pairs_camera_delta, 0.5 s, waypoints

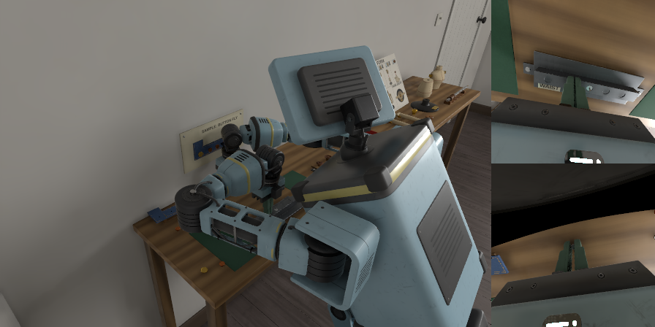R -63 68 1400, -6 80 59, 71 -39 59, 7. L 76 160 1206, 1 85 53, 71 -38 59, 1. Base. Camera 1623, -1 -84 -53

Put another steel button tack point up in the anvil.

R: position x=+0 y=+4 z=+2 grip=-7 | L: position x=+0 y=+2 z=+1 grip=-1
